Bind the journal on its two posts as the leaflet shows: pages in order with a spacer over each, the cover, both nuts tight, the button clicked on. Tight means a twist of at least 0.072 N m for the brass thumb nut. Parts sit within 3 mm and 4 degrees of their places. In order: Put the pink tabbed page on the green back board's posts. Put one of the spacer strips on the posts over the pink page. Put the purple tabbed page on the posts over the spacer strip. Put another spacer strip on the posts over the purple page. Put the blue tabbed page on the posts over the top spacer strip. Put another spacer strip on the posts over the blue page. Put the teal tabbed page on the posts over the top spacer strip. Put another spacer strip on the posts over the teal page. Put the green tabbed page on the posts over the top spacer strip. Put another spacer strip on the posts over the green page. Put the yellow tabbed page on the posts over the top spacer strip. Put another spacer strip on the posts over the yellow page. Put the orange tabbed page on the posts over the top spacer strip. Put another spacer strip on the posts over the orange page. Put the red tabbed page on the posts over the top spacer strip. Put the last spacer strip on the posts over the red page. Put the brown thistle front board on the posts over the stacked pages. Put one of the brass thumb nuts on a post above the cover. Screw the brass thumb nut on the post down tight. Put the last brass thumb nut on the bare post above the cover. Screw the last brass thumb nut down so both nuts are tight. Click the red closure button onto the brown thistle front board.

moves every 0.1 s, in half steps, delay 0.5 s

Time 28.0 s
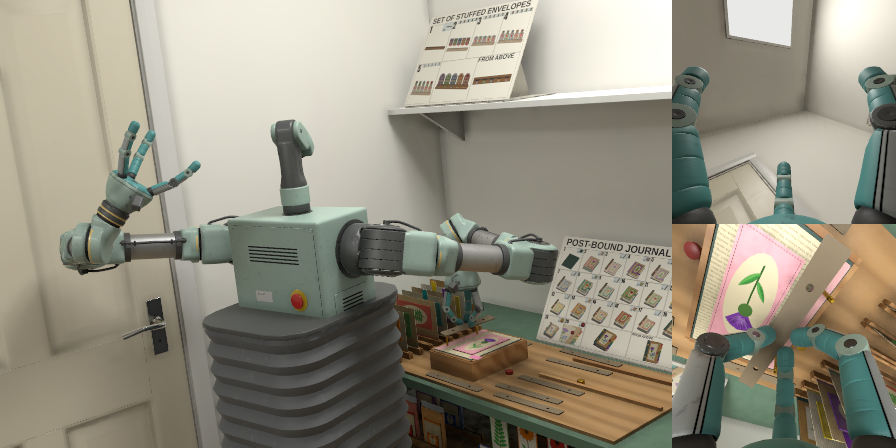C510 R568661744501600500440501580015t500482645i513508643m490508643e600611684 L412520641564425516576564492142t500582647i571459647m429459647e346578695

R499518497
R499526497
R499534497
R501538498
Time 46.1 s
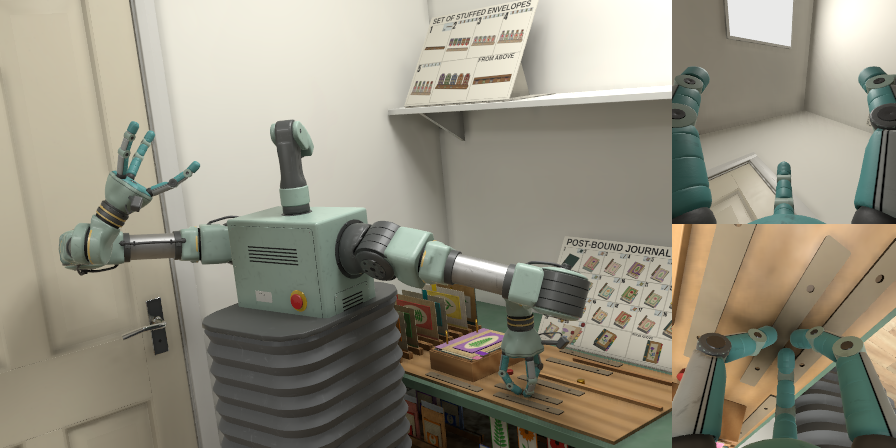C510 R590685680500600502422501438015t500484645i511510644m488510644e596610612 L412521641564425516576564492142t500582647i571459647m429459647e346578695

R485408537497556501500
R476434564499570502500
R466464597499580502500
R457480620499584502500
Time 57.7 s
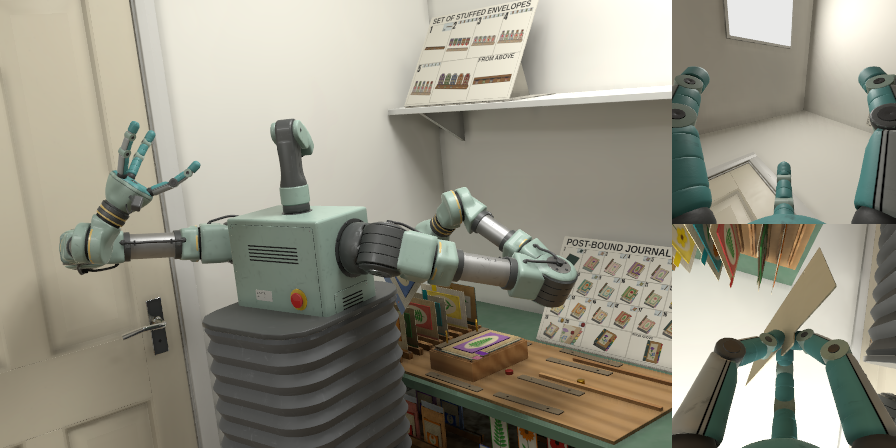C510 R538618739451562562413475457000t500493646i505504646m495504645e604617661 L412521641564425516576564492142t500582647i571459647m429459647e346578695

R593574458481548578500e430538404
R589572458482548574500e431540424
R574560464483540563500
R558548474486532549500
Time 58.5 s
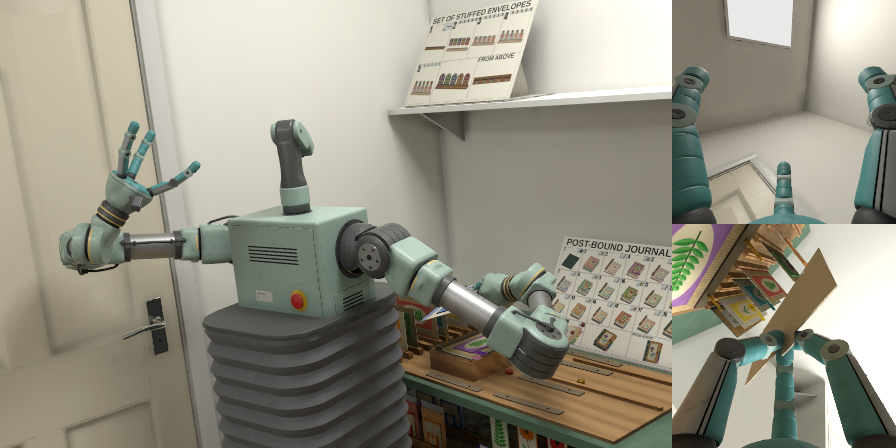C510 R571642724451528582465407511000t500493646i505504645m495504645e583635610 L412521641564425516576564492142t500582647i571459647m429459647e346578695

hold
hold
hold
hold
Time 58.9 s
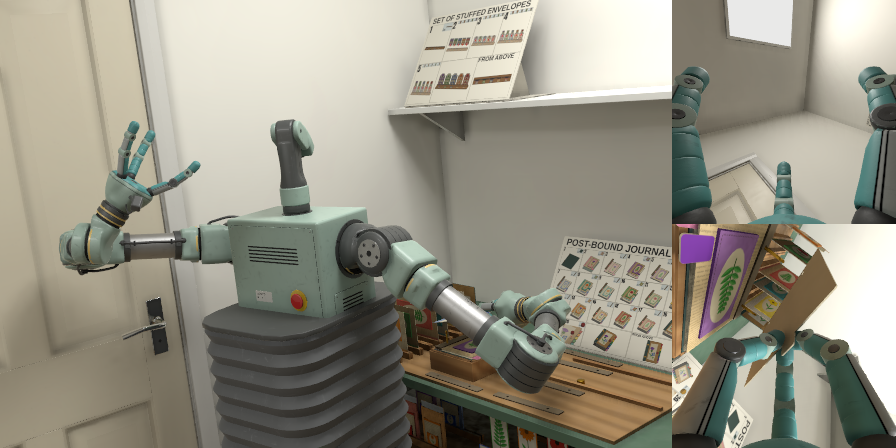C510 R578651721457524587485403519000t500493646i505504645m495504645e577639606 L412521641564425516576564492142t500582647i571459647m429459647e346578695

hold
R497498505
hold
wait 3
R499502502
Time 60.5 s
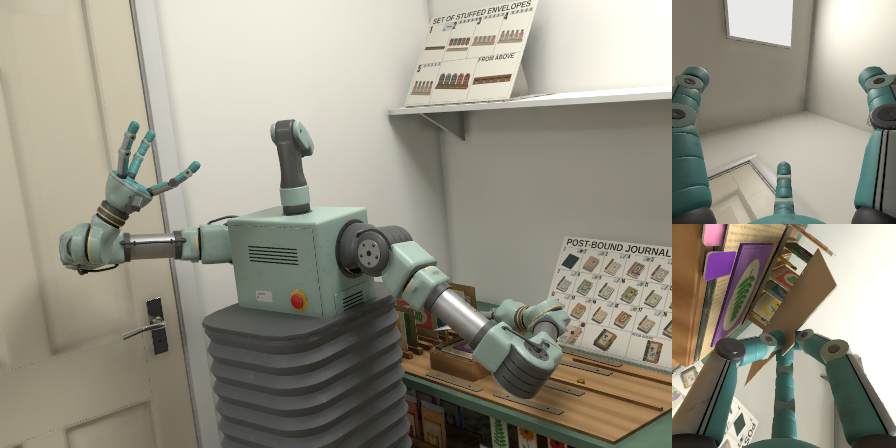C510 R578655722457523587484403518000t500493646i505504645m495504645e575642607 L412521641564425516576564492142t500582647i571459647m429459647e346578695

R499530502
R499526502
hold
R499506502
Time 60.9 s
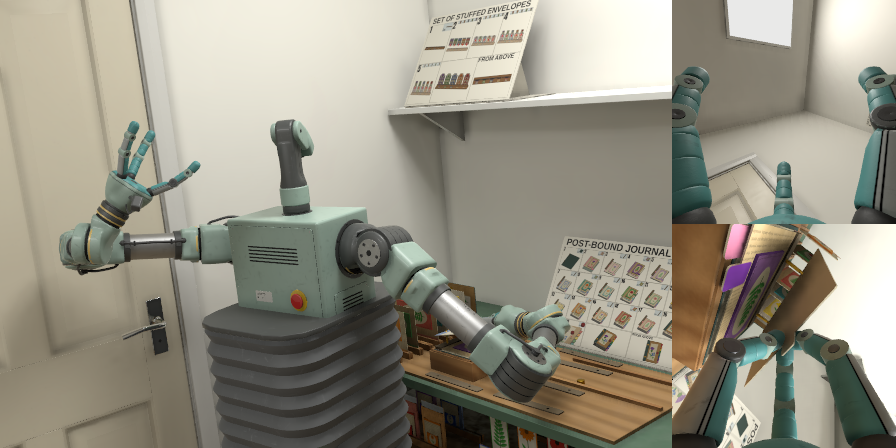C510 R578659722458523588484403518000t500493646i505504645m495504645e573644607 L412521641564425516576564492142t500582647i571459647m429459647e346578695

hold
hold
hold
Rt500517490i480488485m520488485
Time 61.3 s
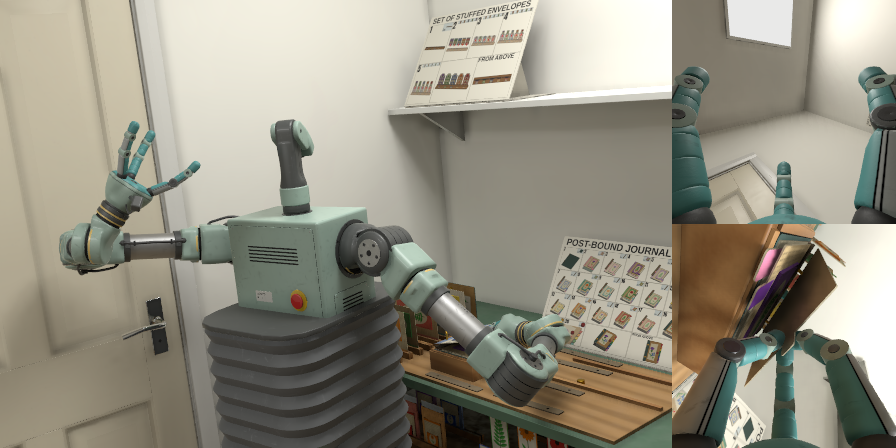C510 R578664722458523588483403518000t500493646i505504645m495504645e572646608 L412521641564425516576564492142t500582647i571459647m429459647e346578695

Rt500506497i493495496m507495496
Rt500499500i501500500m499500500
Rt500498500i502501500m498501500
Rt500497499i503501499m498501499
Rt500497499i503502499m497502499
Rt500495499i504502500m495502500
Rt500496500i504502501m495502501
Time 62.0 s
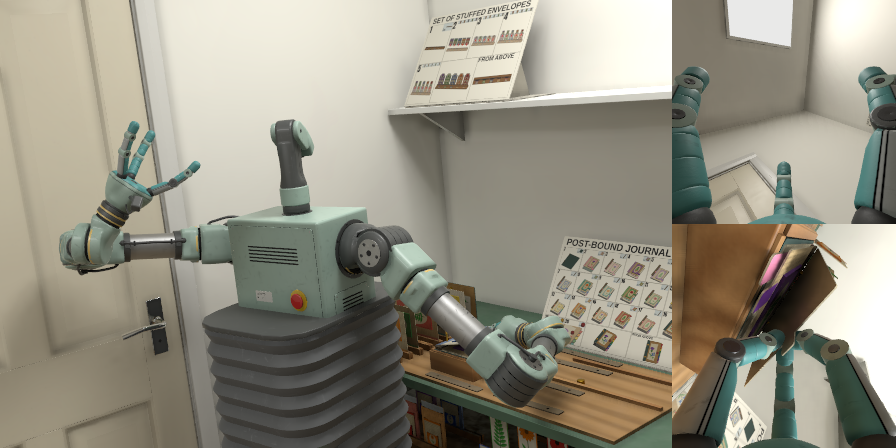C510 R578665722458523588483403518000t500492646i505505646m495504646e572647608 L412521641564425516576564492142t500582647i571459647m429459647e346578695

Ri504501501
R500498500t500499501m498501501
R501498498
R507498490
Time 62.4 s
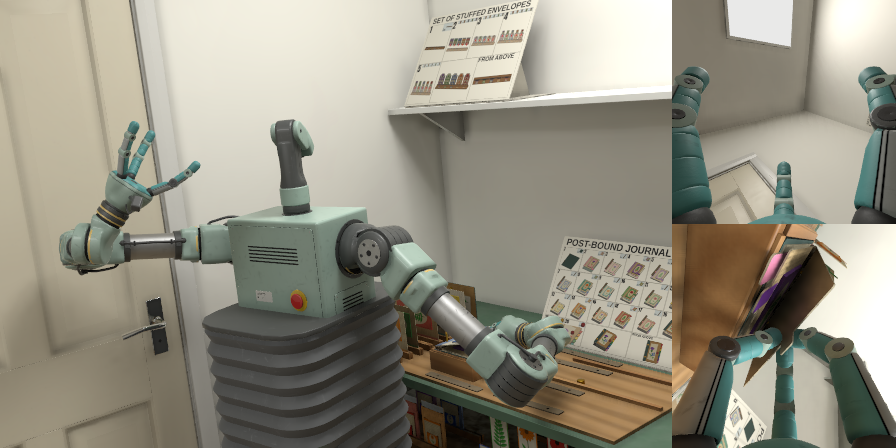C510 R578665722458523588483403518005t500488646i508506645m492505645e572647608 L412521641564425516576564492142t500582647i571459647m429459647e346578695

R514496482
R520492474
R521482472499498497500
R519452476497492492500e522464484
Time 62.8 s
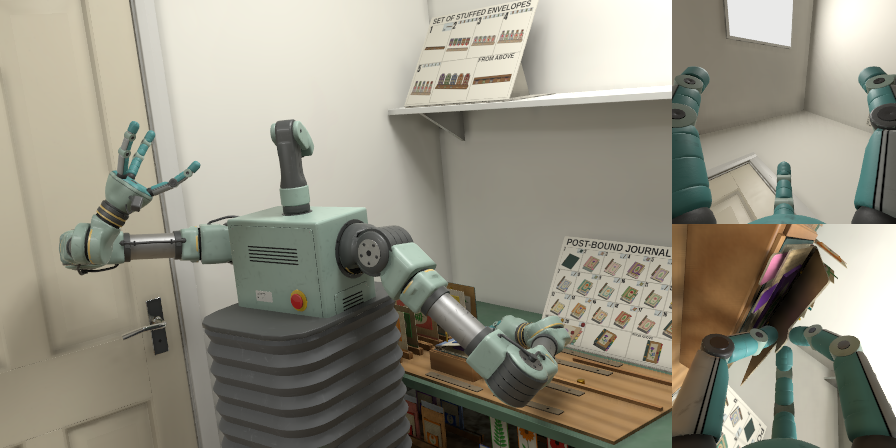C510 R578665722458523588483403518014t500484646i513508646m488507646e572647608 L412521641564425516576564492142t500582647i571459647m429459647e346578695

R514422487495484484500
R509408509492470471500
R508420529490458459500t500496500i504502500m496502500
R511454548489452452500t500488500i511506500m488506500e587452589
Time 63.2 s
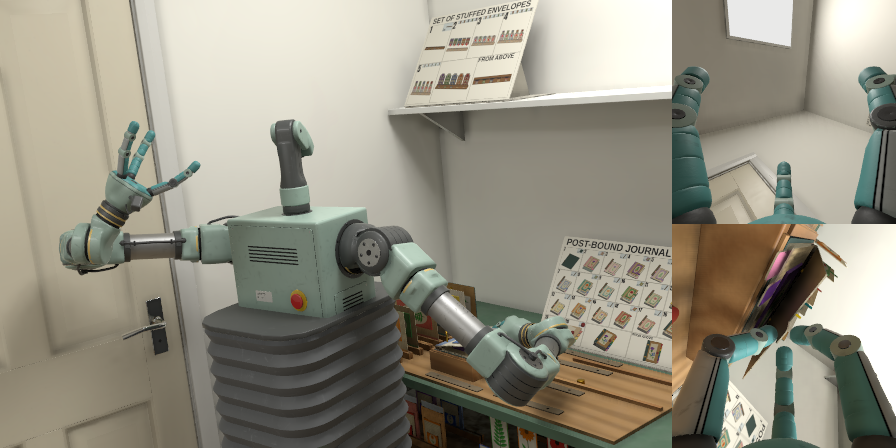C510 R580664719458523588483403518015t500484647i513508646m487508646e572645606 L412521641564425516576564492142t500582647i571459647m429459647e346578695

R515488559487452451500m489506500e573476609
R514512570489452452500
R517522581488450449500
R516528591487448446500
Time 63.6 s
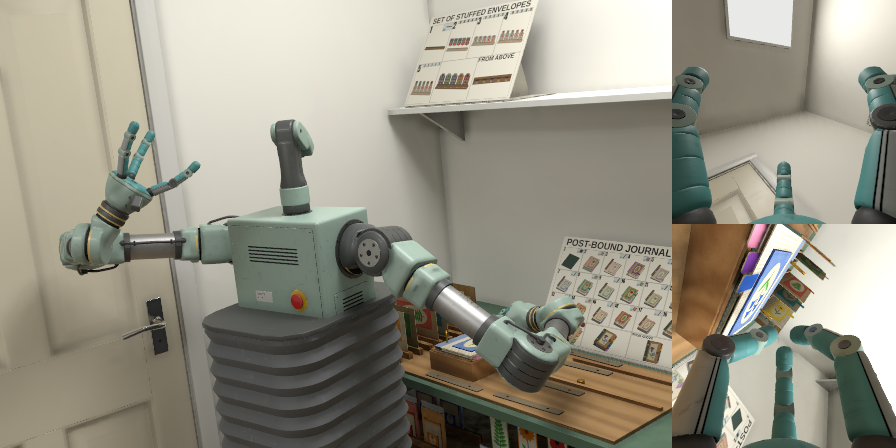C510 R583654716453529583474405519015t500484647i513508646m487508646e578637605 L412521641564425516576564492142t500582647i571459647m429459647e346578695

R519532604485444441500
R517534612484440438500
R519536617484438434500
R519538617484436434500
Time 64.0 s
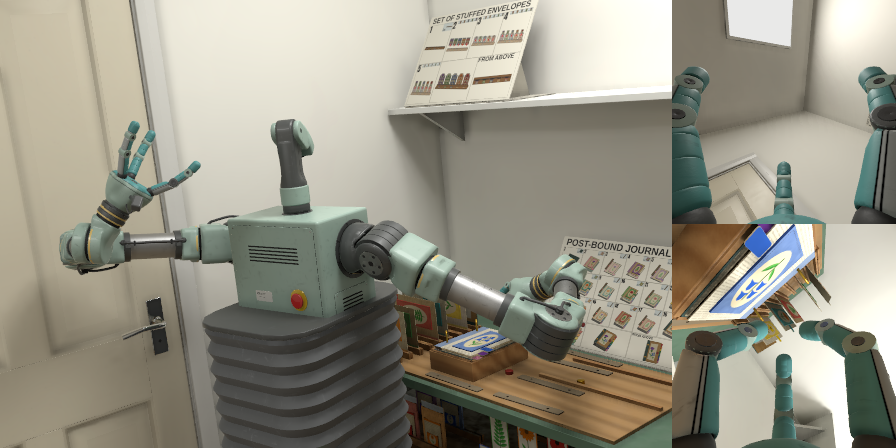C510 R585650724443550565443419513037t500473647i523513646m477513646e593630622 L412521641564425516576564492142t500582647i571459647m429459647e346578695

R517538616483436431500
R516540614483436431500
R514538608485440436500
R513536598487444442500
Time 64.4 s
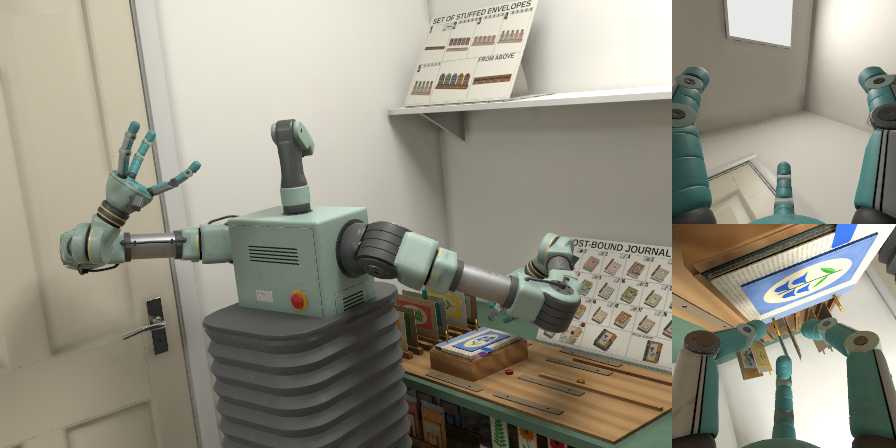C510 R588656738444571543421439497040t500472647i524514647m476514647e601625651 L412521641564425516576564492142t500582647i571459647m429459647e346578695

R510536577490456454500
R506540555495468466500
R503546529498484481500
R499548511500492491500
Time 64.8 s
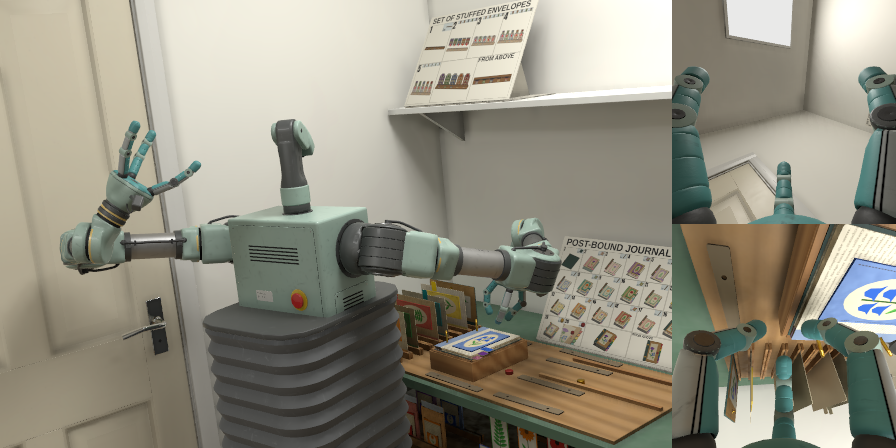C510 R593665761469594514410476463040t500472647i524514647m476514647e600613684 L412520642564425516576564492142t500582647i571459647m429459647e346578695

R500536500
hold
R499504497
R498498499
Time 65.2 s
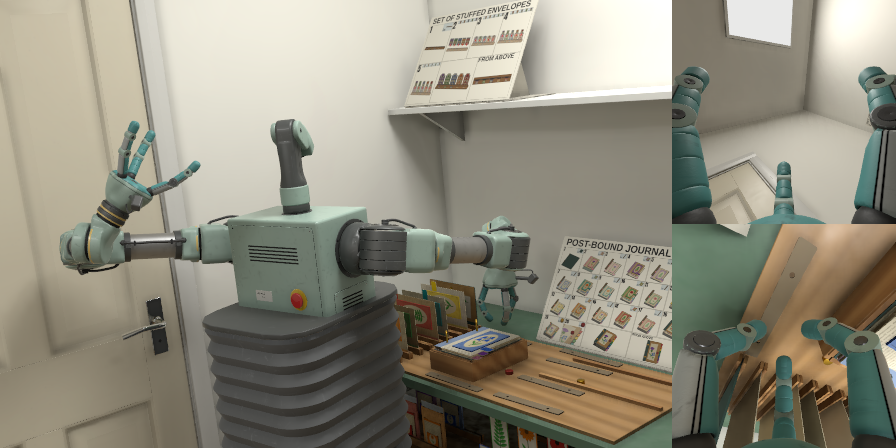C510 R596672775496600501421498439040t500472647i524514647m476514647e590608705 L411520642564425516576564492142t500582647i571459647m429459647e346578695

hold
hold
R499504497
R497512496502502501500
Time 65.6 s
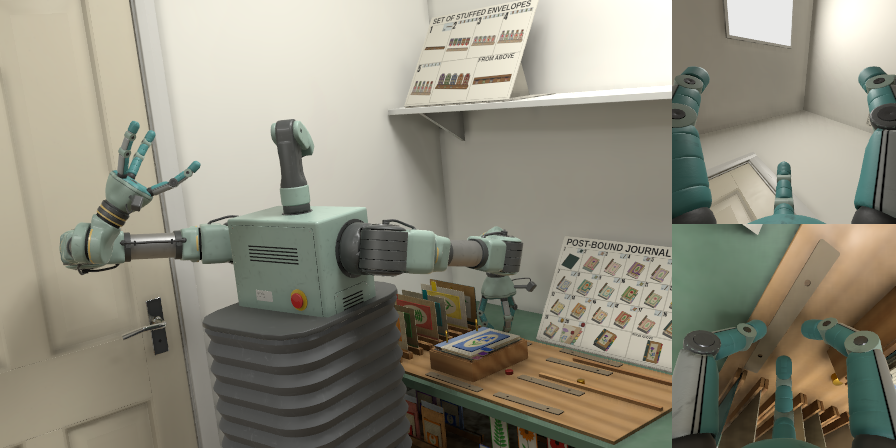C510 R596679777500600500423500436040t500472647i524514647m476514647e587611708 L412520641564425516576564492142t500582647i571459647m429459647e346578695

R497520496
R497524496503502499500t500503500i498499500m502499500
R499524497t500506500i496498500m504498500
R499520497i496498500m504498500
Rt500505500i496498500m504498500
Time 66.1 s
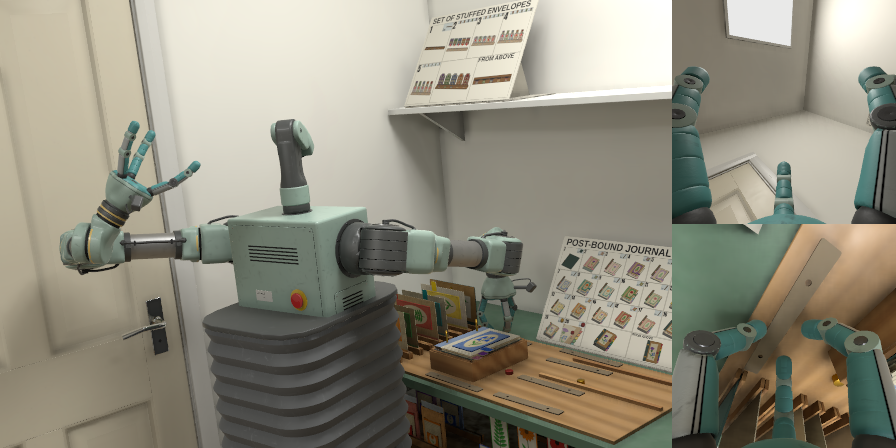C510 R596680777500600501423501437040t500472647i524514647m476514647e587611708 L412520642564425516576564492142t500582647i571459647m429459647e346578695

Rt500501500i498499500m502499500
Rt500504498i495497498m504497498
Rt500507497i491495496m509495496
R498502499t500508497i490494496m509495496
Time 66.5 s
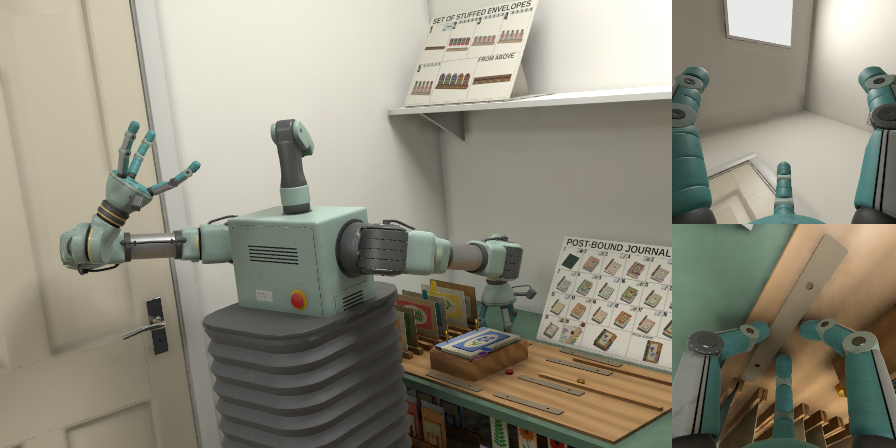C510 R596684777500600502422501437034t500476647i522513647m478513647e586614707 L412520642564425516576564492142t500582647i571459647m429459647e346578695

hold
Ri496496498
hold
R499494497
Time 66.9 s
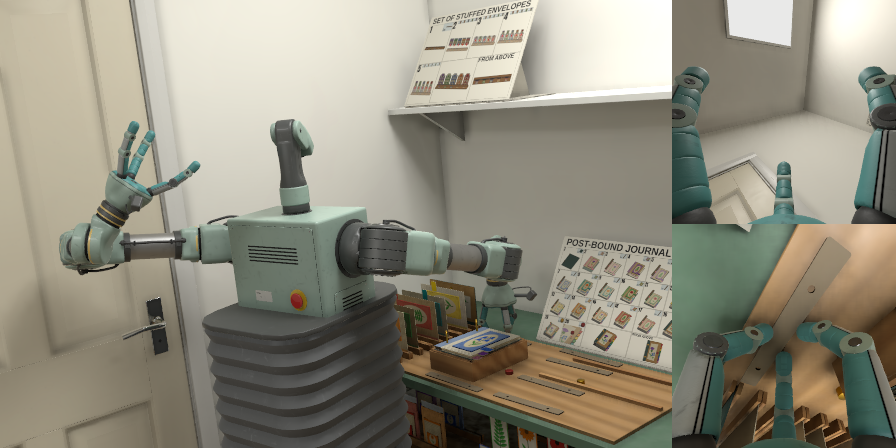C510 R596685777501600502422501437025t500480646i518511645m482511646e586615707 L412521641564425516576564492142t500582647i571459647m429459647e346578695

R499486497
R501468498500502500500
R501446498500506500500
R499418497500520500500
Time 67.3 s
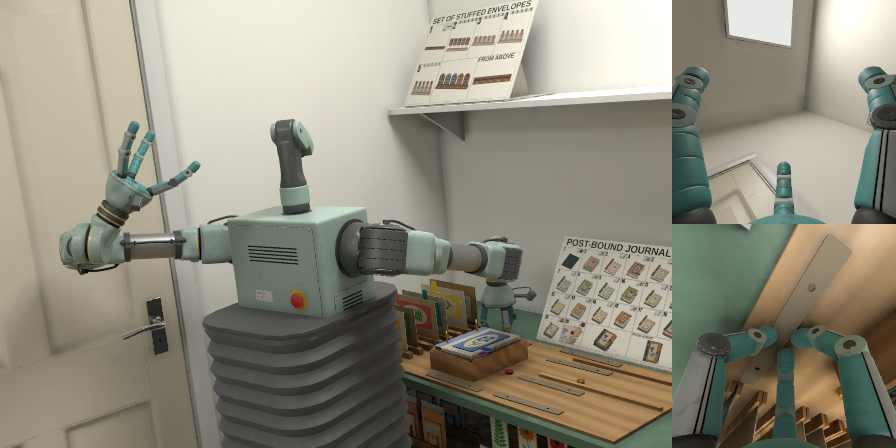C510 R596685777501600502422502437016t500483645i512510644m488509644e586615707 L412520642564425516576564492142t500582647i571459647m429459647e346578695

R497396496500536500500
R493384492499560502500e519448489
R488384485499580502500e519452489
R469410464499596502500e524478470
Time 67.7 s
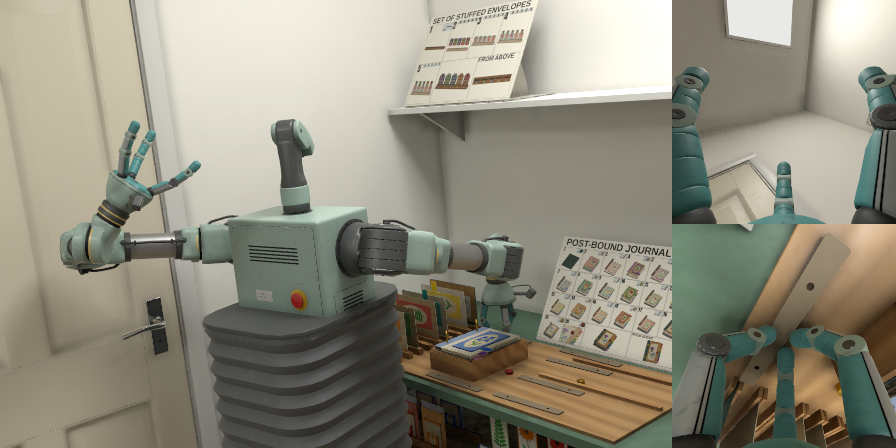C510 R596682777501600502422502438015t500483645i512509643m489509643e587614707 L412520642564425516576564492142t500582647i571459647m429459647e346578695

R450442443499602502500
R432478418499604502500
R417498402499604502500
R411508392499602502500e526542430
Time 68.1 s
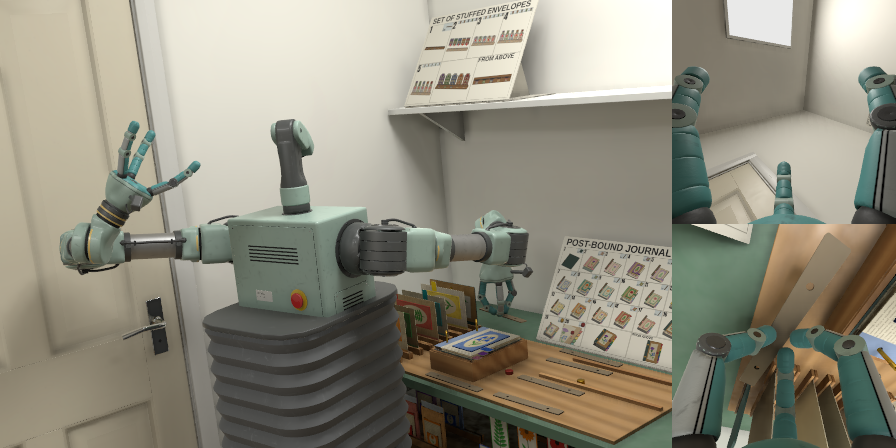C510 R595665776501600502409501459015t500483645i512509643m489509643e590605705 L412520641564425516576564492142t500582647i571459647m429459647e346578695

R410510394498600504500e525522437
R422510406498586504500e521506450
R435508424496570503500
R457512451496544503500
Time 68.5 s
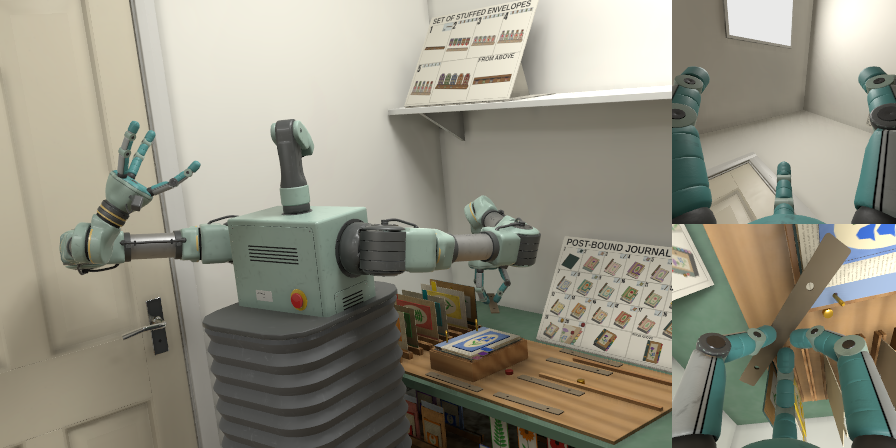C510 R586655766501600501402501520015t500483645i512509643m489509643e595604698 L412520642564425516576564492142t500582647i571459647m429459647e346578695

R475516474499524502500
R490514488499510502500
hold
hold
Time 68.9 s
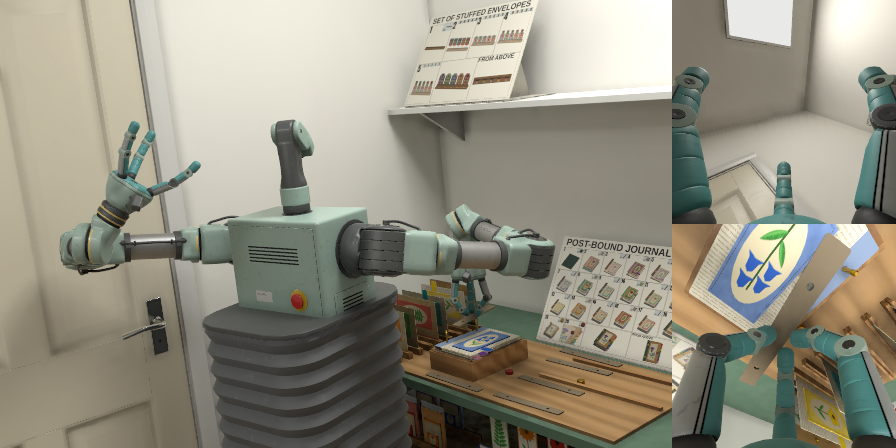C510 R572657749501600501428500570015t500483645i512509643m489509643e600609686 L412521641564425516576564492142t500582647i571459647m429459647e346578695

hold
hold
hold
hold
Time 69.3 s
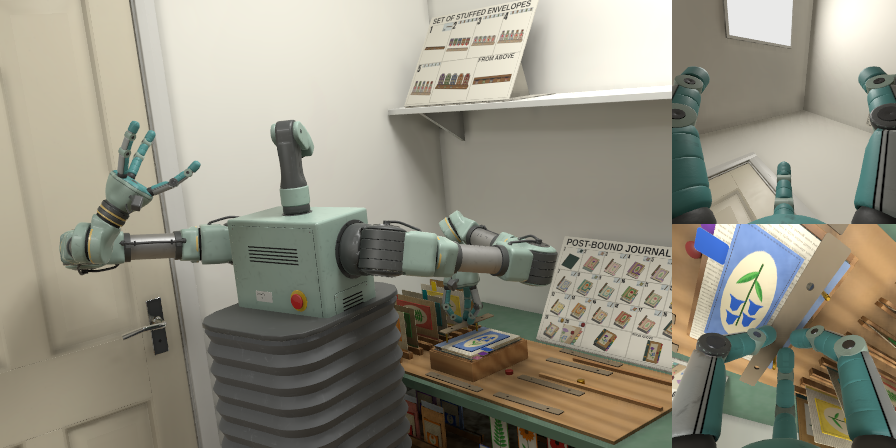C510 R567660744500600500440500580015t500483645i512509643m489509643e600612683 L412520642564425516576564492142t500582647i571459647m429459647e346578695

R499498497
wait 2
R495498504
R490500511501500498500
R485502521
R482502527502500496500
R484502523e493492523
R488504514e497488514
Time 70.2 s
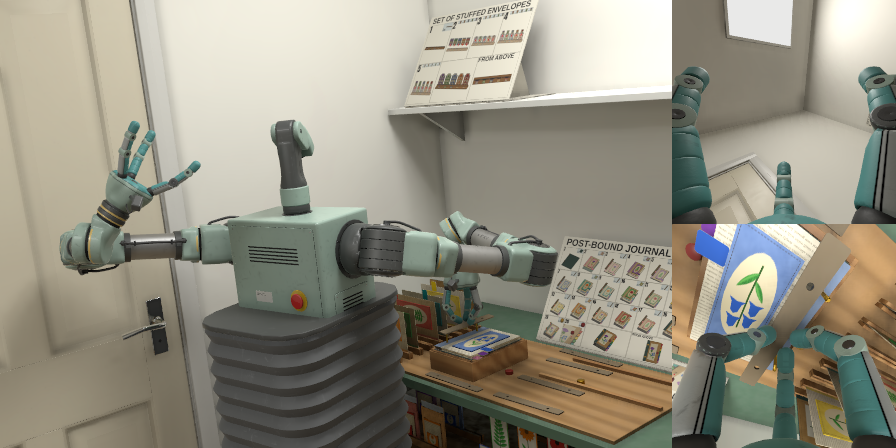C510 R567660744500600500440500580015t500483645i512509643m489509643e600612683 L412520641564425516576564492142t500582647i571459647m429459647e346578695

R494510504
R497518501502500501500
R499526497
R501532498
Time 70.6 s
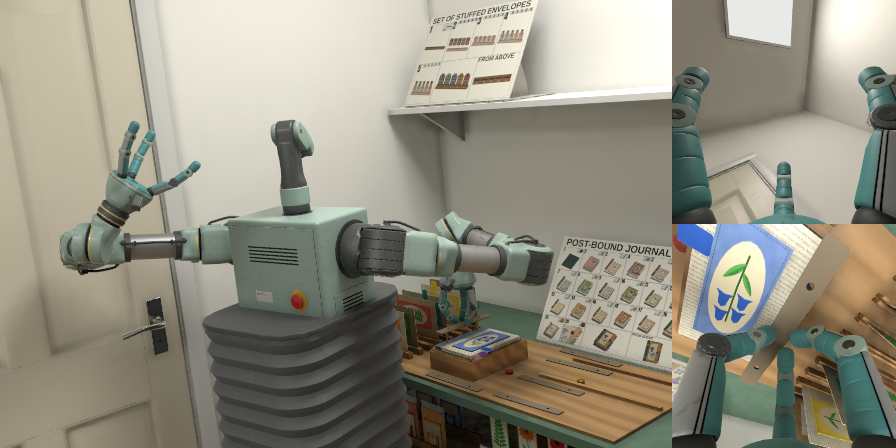C510 R565660748501600500440500580015t500483645i512509643m489509643e599613687 L412520641564425516576564492142t500582647i571459647m429459647e346578695

R499532497
R498524499
R498514499
hold
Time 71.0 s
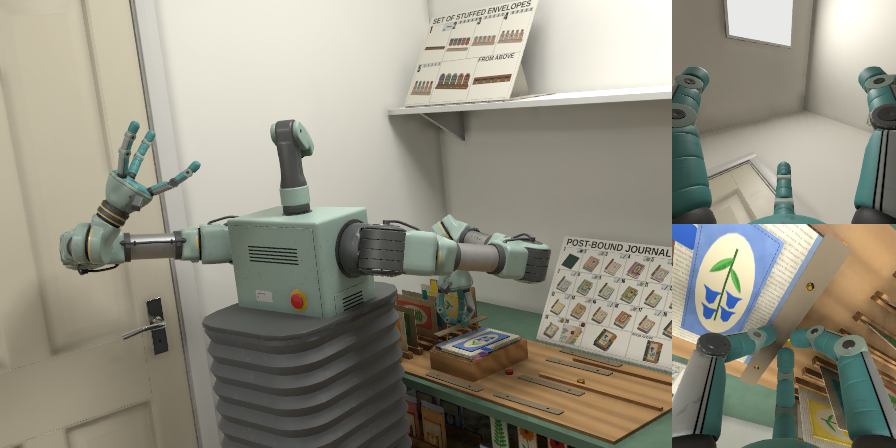C510 R564663749502600501440500580015t500483645i512509643m489509643e598612689 L412521642564425516576564492142t500582647i571459647m429459647e346578695

hold
hold
hold
Rt500502499i501499500m499499500
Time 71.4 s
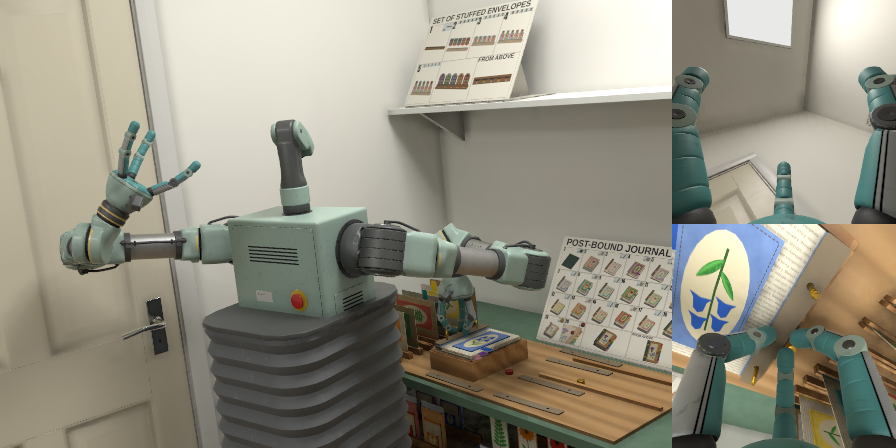C510 R564668749501600501440500580015t500483645i512509643m489509643e597616688 L412520642564425516576564492142t500582647i571459647m429459647e346578695

Rt500497500i505501502m494501502
Rt500494501i508503503m491503503
Ri508503503m492503503
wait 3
R499494497
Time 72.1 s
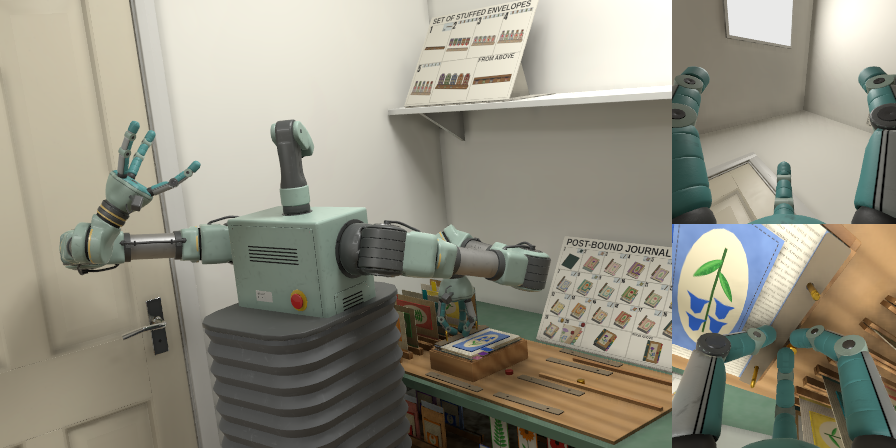C510 R564669749501600501440500580016t500482645i512509644m488509644e597616688 L412520642564425516576564492142t500582647i571459647m429459647e346578695

R499482497
R498464499
R499446502500494500500
R496436507500486500500t500504500i497498500m503498500
R490440524503468499500t500502499i497498499m503498499
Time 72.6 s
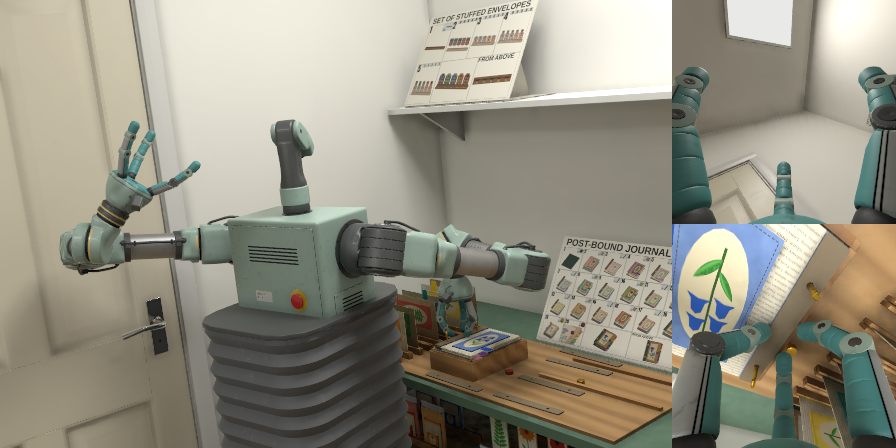C510 R564669749501600501440500580030t500477646i520512646m480512646e597616688 L412520642564425516576564492142t500582647i571459647m429459647e346578695

R482450545505446498500t500505498i493496497m508496497
R474454574510420498500t500501500i499500500m501500500
R467448595511402496500t500503500i497498499m503498499
R462440611513390496500t500500502i501501502m498501502
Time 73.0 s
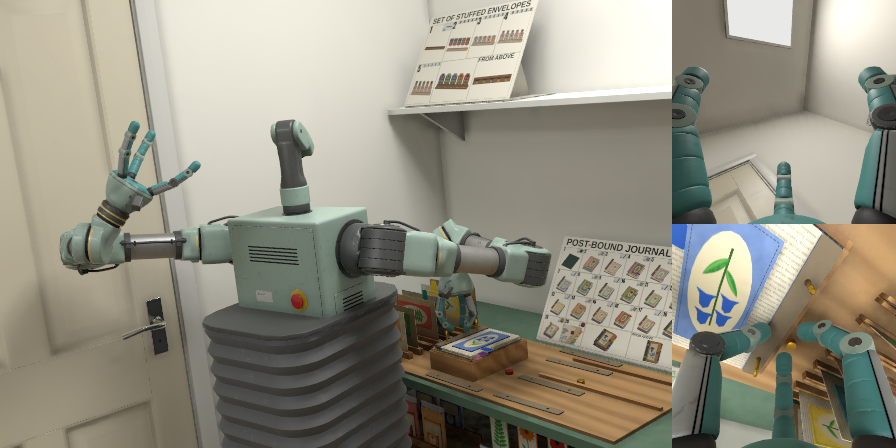C510 R564665749501600501440500580030t500477646i520512646m480512646e598613688 L412520642564425516576564492142t500582647i571459647m429459647e346578695

R459434616513386496500t500501500i499499500m501499500
R460434619513384496500t500504498i495497498m506497498
R460436614513388496500t500499500i501500500m499500500
R465448599513400497500i502501501m498501501
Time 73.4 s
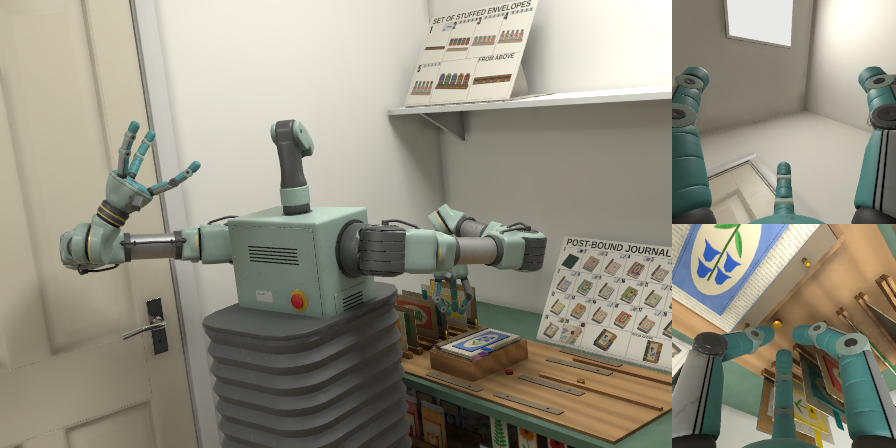C510 R562655756501600505420498559020t500481645i515509645m485509645e597605695 L412520641564425516576564492142t500582647i571459647m429459647e346578695

R473466580510418498500t500497502
R484508554508444497500
R491546531505468498500
R496562512504486500500
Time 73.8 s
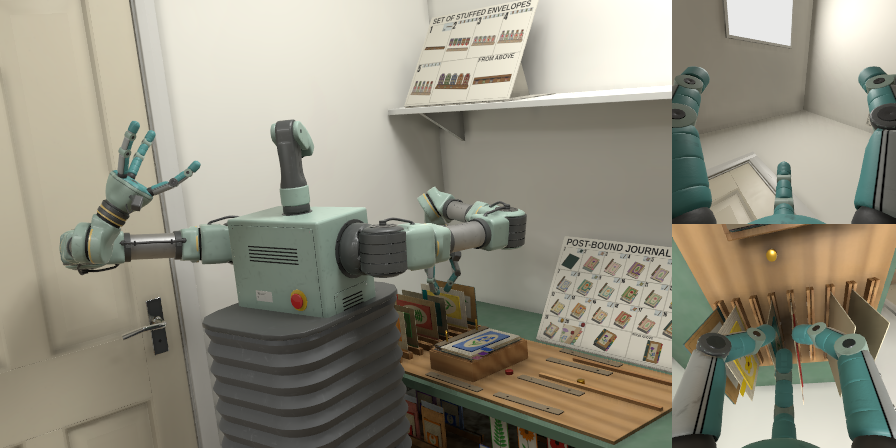C510 R556646774498599511400498504020t500482646i515509646m485509646e589593709 L412520642564425516576564492142t500582647i571459647m429459647e346578695

R500556500
R502532496
R500514496
hold
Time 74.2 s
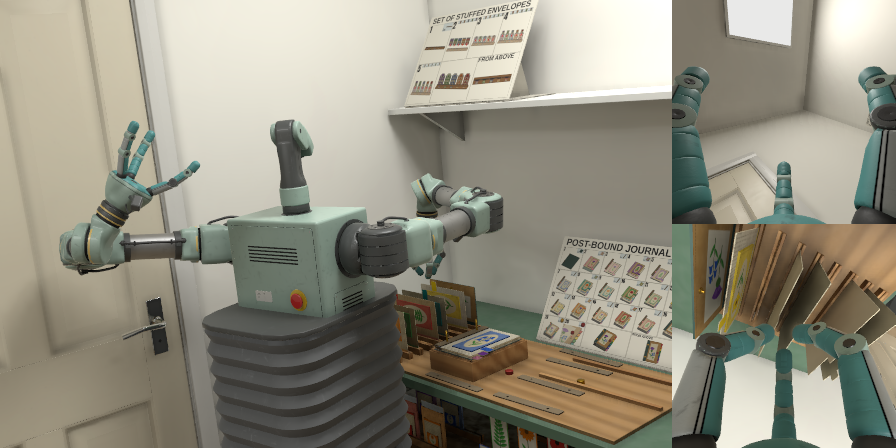C510 R550638793492599514416501445022t500480647i516509646m484509646e580587720 L411521642564425516577564492142t500582647i571459647m429459647e346578695

hold
hold
hold
hold
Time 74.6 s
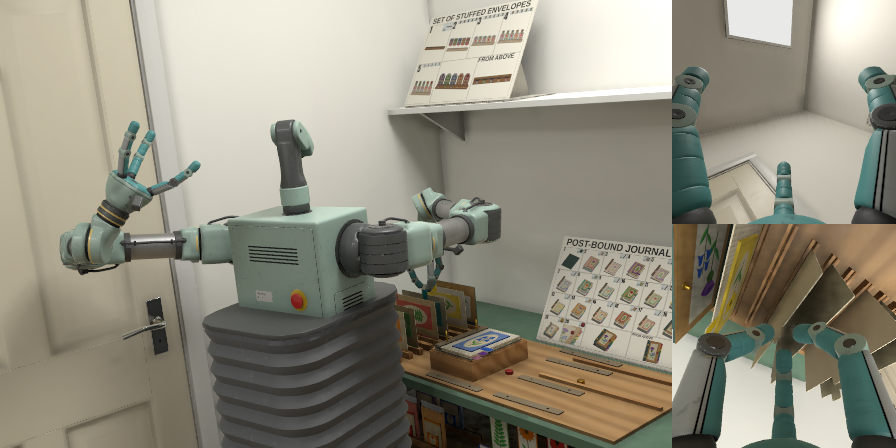C510 R549648795491598515420502440022t500480647i516509646m484509646e579593720 L412520642564425516576564492142t500582647i571459647m429459647e346578695

R502498496
R503496495
hold
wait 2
R498504499
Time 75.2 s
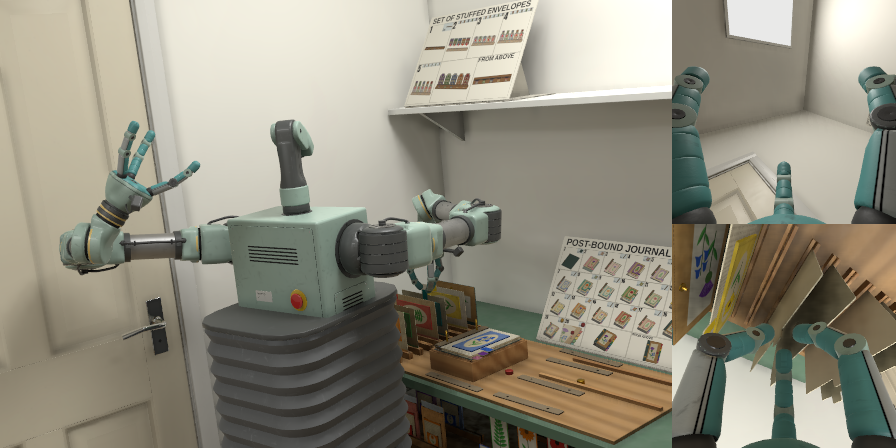C510 R549649795491598516420502440022t500480647i516509646m484509646e579594720 L411520642564425516576564492142t500582647i571459647m429459647e346578695

R497512501t500505499i497498500m503498500
R496526503t500506499i496498500m504498500
R498532504t500505500m504498500
R498532504t500504500i496498500m504498500
R499524502t500504500i496498500m504498500
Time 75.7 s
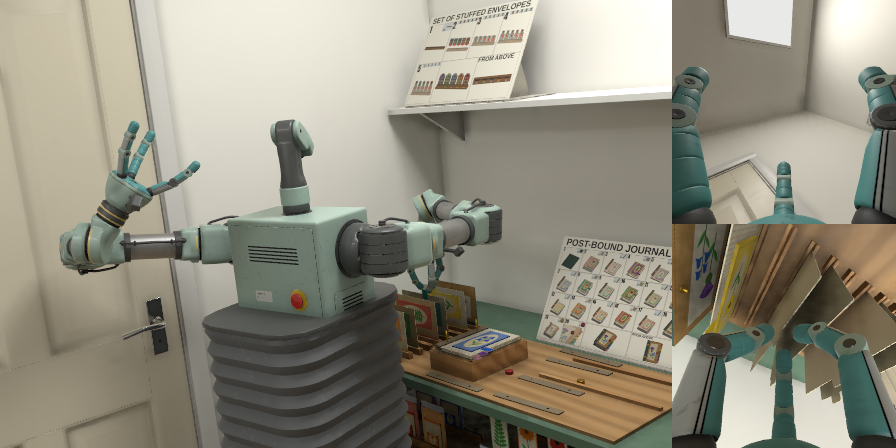C510 R549649795491598516420502440022t500480647i516509646m484509646e580594720 L411520642564425516576564492142t500582647i571459647m429459647e346578695

Rt500505500i496498500m504498500
Rt500504500i496498500m504497500
Rt500504500i496498500m504497500
Rt500499500i496497500m505497500
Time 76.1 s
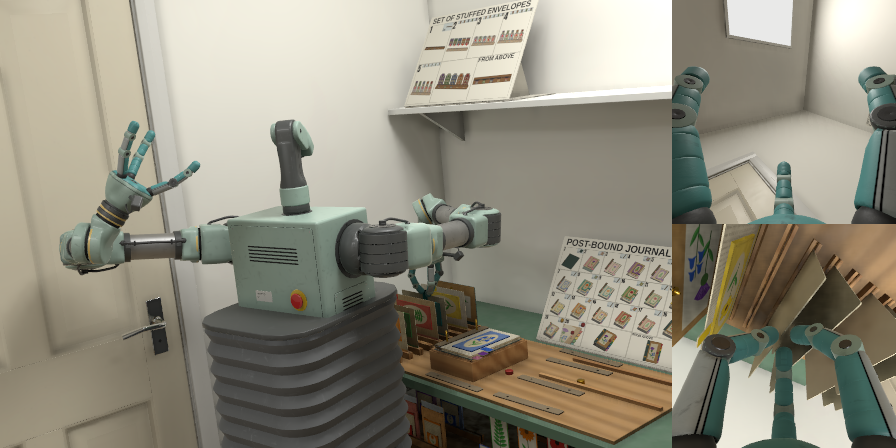C510 R549653795491598515420502440014t500486646i513508646m487508646e579596720 L411521642564425516576564492142t500582647i571459647m429459647e346578695

R499498497i495496500
Rt500506497i494496496m506496496
Rt500516492i484490488m516490488
Rt500524486i475485478m525485478
